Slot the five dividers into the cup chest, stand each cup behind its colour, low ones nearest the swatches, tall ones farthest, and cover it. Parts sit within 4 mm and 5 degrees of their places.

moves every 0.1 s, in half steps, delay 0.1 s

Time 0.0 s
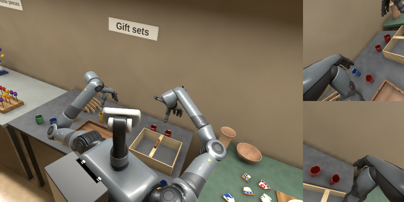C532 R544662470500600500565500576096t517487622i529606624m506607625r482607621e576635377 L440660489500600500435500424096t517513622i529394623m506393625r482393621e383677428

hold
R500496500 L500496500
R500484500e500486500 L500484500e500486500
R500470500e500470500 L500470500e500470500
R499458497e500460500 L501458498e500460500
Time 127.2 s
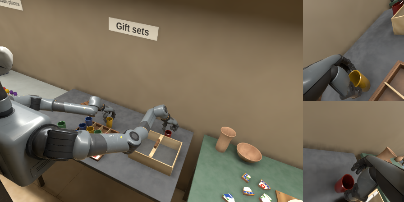C532 R549701484500600500593500537060t517508624i527584625m506585624r487540566e485647394 L437710504500600500438500422045t517485624i526423625m506424624r487459566e334655461

Lt501485498i499507499m500505498r500500498
Lt502474495i499513498m500511497r500500497
Lt502475494
L500492500t502478495i499515497m500511497r500500497
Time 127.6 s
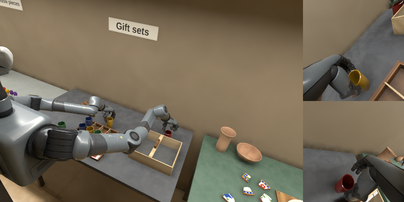C532 R549701484500600500593500537060t517508624i527584625m506585624r487540566e485647394 L437710504500600500438500422041t516482623i526424625m506426624r487459564e334655461

L500478500t502483497i499511498m500508498r500500497
L500456500t502488498i499509499m500506499e495478513
L501434498t501492499i499507500m500504500r500500497
L489422490497504501500t501494500i500505500m500503500
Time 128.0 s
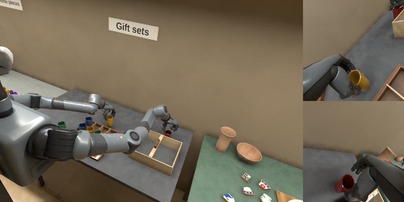C532 R549701484500600500593500537060t517508624i527584625m506585624r487540566e485647394 L437699504500600500438500422042t517483624i526424625m506425624r487459560e333652463

L473420474497510501500t501496500m500502500r500499497
L451440456500516500500t501496499i500504499r500499499
L429472441500522500500t501496499i500503499m500501499r500499501
L426500439499524502500t500497500r500500503e408496490
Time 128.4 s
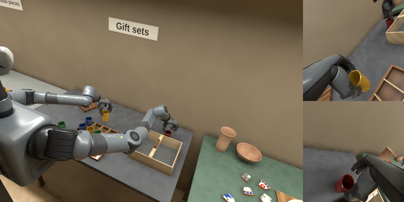C532 R549701484500600500593500537060t517508624i527584625m506585624r487540566e485647394 L428689496500600500429501429043t517484623i526424625m506426624r487458559e320649464

L436516446499522502500t500496500
R500500500 L457524462499516502500t500492499i500504499m500502500
L481528481t501488499i500506500m500503500r500500499
L494524495r500500497
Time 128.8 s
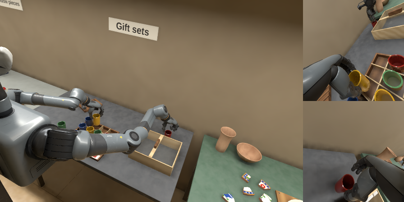C532 R549700484500600500593500537060t517508624i527584625m506585624r487540566e485647394 L418693488500600501422500438043t516484624i526424625m506426624r487459561e308649462

L498512499t501490499
Lt501494499i500505499r500499498
Lt501495499i500504499m500502499
Lt501496499r500500501
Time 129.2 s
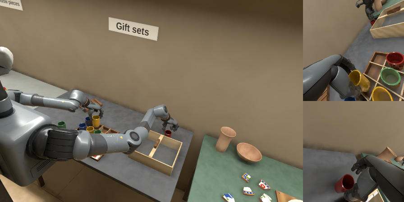C532 R549701484500600500593500537060t517508624i527584625m506585624r487540566e485647393 L417695487500600500422500438043t517484624i526424625m506426624r487458558e308650461

R500504500 L500508500t501497500i500503500m500501500r500501502
R504512500 L500524500t500496500r500501503
R504520500 L500536500t500493499i500505499m500502500
R502526501 L499542502r500499500
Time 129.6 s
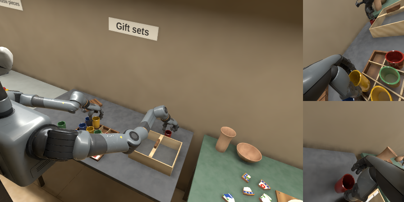C532 R550704484500600500593500537060t517508624i527584625m506585624r487540566e484648395 L418700488500600500422500437043t517484624i526425625m506426625r487459561e308652460

R499526502 L498540499t501494499i500504499m500501499r500500499
R500520500501500498500 L498530499t501495500i500503500m500501500
R500514500 L500514500t501494500i500504500
Lt501492500i500505500m500502500
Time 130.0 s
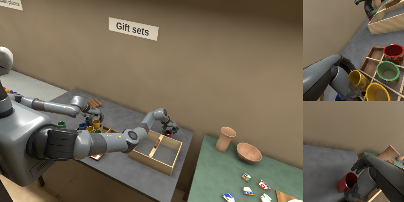C532 R550708484500600500593500537060t517508624i527584625m506585624r487540566e482649396 L417705487500600500422500438043t517485624i526425625m506426625r487459560e309654459

L498504499t501492499r500499499
Lt501494499i500504499
Lt501495500i500503500m500501500
Rt500505500i500495500m500495500 L500504500t500497500i500501500
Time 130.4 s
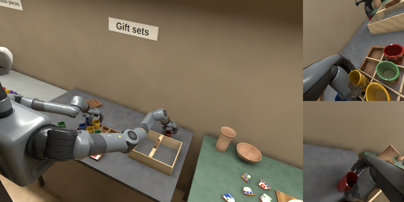C532 R550708484500600500593500537060t517508624i527584625m506585624r487540566e482649396 L417705487500600500422500438043t517485624i526425625m506426625r487458559e308654459

R500502500i499491500 Lt500499500i500500501m500499500r500501501
Rt500505500i500496500m500495500 Lt500501500i500499500
Rt500504500i500496500m500495500 Li500498500m500498500
R500500500t500504500m500495500 Lt500502500i500498500m500497500
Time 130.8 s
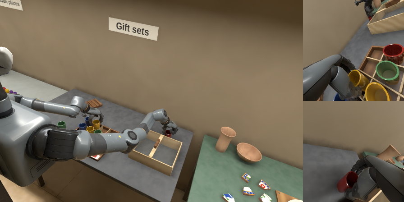C532 R550708484500600500593500537047t517514624i526577625m506578624r487540566e482649396 L417706487500600500422500437046t516486624i526423625m506424625r487459560e308655459

Rt500504500 Lt500503500i500497500m500497500
Rt500505500i500496500 L500490500t500507500i501492500m500491500r500500502
Rt501517497i499490498m500493498r500500498 L500476500t500505500i501493499r500501504
Rt502528493i499484496m500488496r500500497 L497454501r500501505
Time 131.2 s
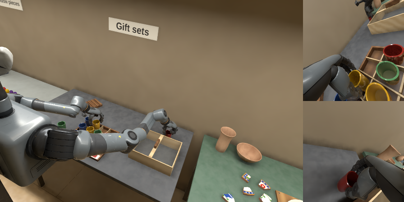C532 R550708484500600500593500537041t517517623i526576625m506574624r487540565e482649396 L417703487500600500422500437060t516492624i527416625m506416625r487459563e308654459

Rt502524495i499486497m500491497 L492432498r500501504e490466515
R500488500t502517497i499490498m500494499r500500497 L469432495500498500500r500500503
R498468499t502511499i499493499m500497500r500500497e515486488 L429450493500492500500
R498438499t502508499i500495499m500499500r500500497 L399476490500488500500
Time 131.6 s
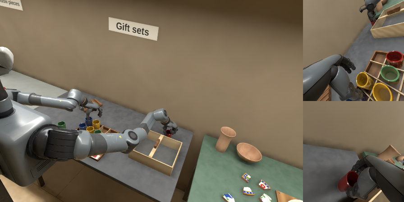C532 R550704484500600500593500537042t516517624i526576625m506575624r487540561e484648395 L407690487500600501424500435061t516492624i527415624m506415625r487460566e301647460

R498408499t502504500i500496500m500499500r500500497 L387500488500488500500
R482396500500494500500t501503500i500497500m500501500 L386514490498488499500
R454396497499486502500t501502500r500501498 L388518494498488499500
R421424492499474502500t500502499m500501500r500502499 L389518496499486502500
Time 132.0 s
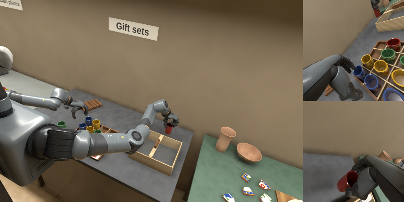C532 R543683484500600500590500543044t517516624i526577625m506576624r487541559e490643389 L382693485501600500431500428061t516492624i527415624m506415625r487460566e279640448

R390466490500460500500t500503499r500501500e527510431 L388516498499486502500
R372496490499452502500t501506499i500495499m500499499r500501500 L395518493500488500500
R365506491499450502500t501510499i499494499m500497499 L409524484500490500500
R365506491499450502500t501512499i499492499m500496499r500501499 L437530483
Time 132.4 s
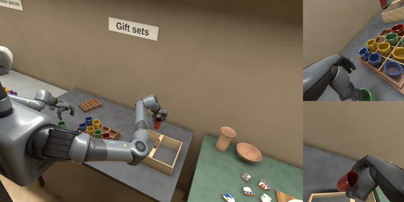C532 R519681482501600500573499568043t517516623i526576625m506575623r487542558e494647375 L363697483500600500437500422061t516492624i527415624m506415625r487460566e265624435

R367506491499452502500r500501498 L468530488499498502500
R367508491500452504500t501513498i499490498m500494499e502510474 L488522496
R365508491500452504500t501512499i499490499m500495500e502506483 L497510501
R365506491499450502500t501510499i499492499m500496500 L500504500
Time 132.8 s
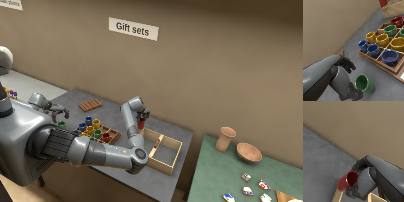C532 R487682480501600500540499592042t517517624i526575625m506574624r486543557e494649369 L359701482500600500438500422061t516492624i527415624m506415625r487460566e263623433

R365506491499450502500t501508499i499493499m500498500
R365506491499450502500t502507499i500495499m500499500
R370506491499450502500t501505500r500499501
R386516494501456503500t501504500i500496500m500501500r500499502
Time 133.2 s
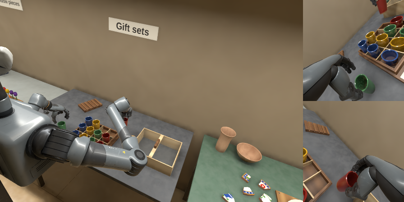C532 R462683478501600500508500600043t517516624i526575625m506574624r486543557e493652371 L359701482500600500438500422061t516492624i527415624m506415625r487460566e263623433

R408532495501468503500t501503500i500497500r500499503
R439542495499482502500r500499504
R472542497t501503500r500499504
R494530499
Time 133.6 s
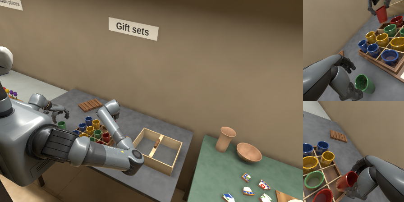C532 R448692477500600500493500600044t517515624i526576625m506575624r487541562e490656372 L359701482500600500438500422061t516492624i527415624m506415625r487460566e263623433

R501514498r500500502
Rt500504499m500499500
hold
hold
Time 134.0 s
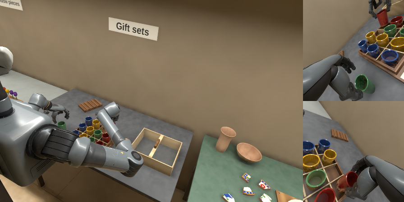C532 R448693477500600500493500600044t517515623i526576625m506575624r487541563e489657372 L359701482500600500438500422061t516492624i527415624m506415625r487460566e263623433

R500514500t500507499i500495499m500498499r500500499 L501508494
R499530497r500500497 L502518488
R499540497 L502528492
R498540499r500500497 L501530498e504522502
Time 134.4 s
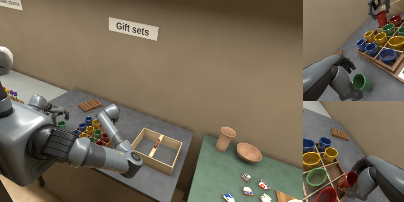C532 R448698477500600500493500600043t517516623i526575625m506574624r487541561e488659371 L359705480500600500438500422061t516492624i527415624m506415625r487460566e263627432

R500534500t501508499i500495499m500498500r500501498 L500528500
R500522500r500501498 L500522500
Ri500494499 L499514497
hold
